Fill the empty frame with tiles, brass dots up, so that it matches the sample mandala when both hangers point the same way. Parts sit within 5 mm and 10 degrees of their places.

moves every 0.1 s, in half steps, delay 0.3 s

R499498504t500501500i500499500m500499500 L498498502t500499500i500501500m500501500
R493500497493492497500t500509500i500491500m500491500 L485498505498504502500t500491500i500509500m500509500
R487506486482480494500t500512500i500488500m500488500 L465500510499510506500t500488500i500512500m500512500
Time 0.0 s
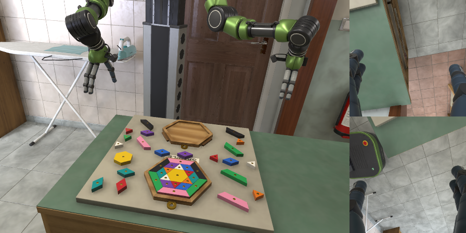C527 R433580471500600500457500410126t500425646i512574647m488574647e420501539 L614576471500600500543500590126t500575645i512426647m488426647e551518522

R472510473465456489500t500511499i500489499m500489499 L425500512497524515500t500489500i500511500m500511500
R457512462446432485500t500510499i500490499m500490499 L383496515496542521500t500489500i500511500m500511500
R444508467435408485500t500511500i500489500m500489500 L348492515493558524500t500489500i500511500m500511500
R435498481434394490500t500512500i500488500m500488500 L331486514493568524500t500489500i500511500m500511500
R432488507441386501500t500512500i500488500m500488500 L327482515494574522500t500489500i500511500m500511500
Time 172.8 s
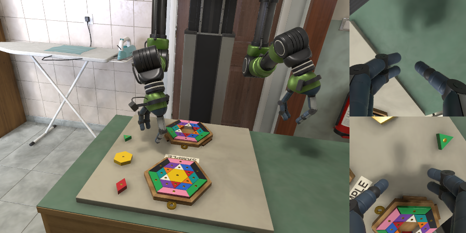C527 R482602415492599509443488581060t500461645i512538646m488538647e482562507 L602583424500600500572501431021t500520645i512481647m488482647e594565514

R468504466
hold
hold
hold
hold
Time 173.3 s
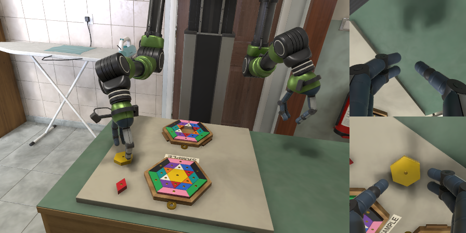C527 R467604399500600501453500588060t500461645i512538646m488538647e478560498 L602583424500600500572500431021t500520645i512481647m488482647e594565514

R500516502
R500532502
R500538502
R500532502
hold
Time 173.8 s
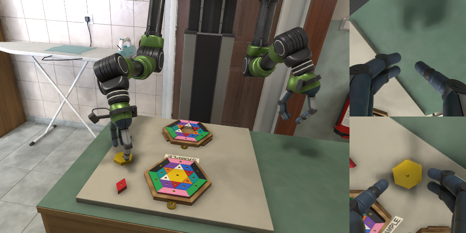C527 R467605399500600500453500589060t500461645i512538646m488538647e478560498 L602583424500600500572501431021t500520645i512481647m488482647e594565514

R500508502
hold
hold
hold
Rt500505500i500495500m500495500
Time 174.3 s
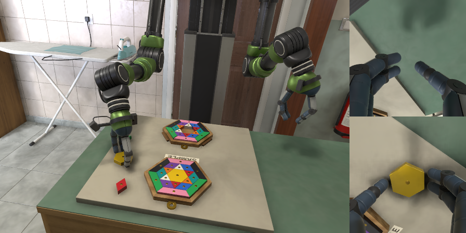C527 R467610399500600500453500589060t500461645i512538646m488538647e478560499 L602583424500600500572500431021t500520645i512481647m488482647e594565514

hold
Rt500505500i500495500m500495500
Rt500505500i500495500m500495500
Rt500505500i500495500m500495500
Rt500501500i500499500m500499500
Rt500503499i500498499m500497499
Rt500507499i500495499m500495499
R500494502
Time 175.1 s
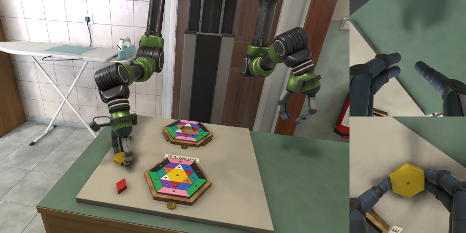C527 R467611399500600500453500589048t500467645i512532646m488532647e478560499 L602583424500600500572500431021t500520645i512481647m488482647e594565514

R500486502t500507499m500495499
R500474502m500494499
R500462502i500494499
R510460508498498500500
R526468525500494500500
R556476551500486500500
R591480581500478502500
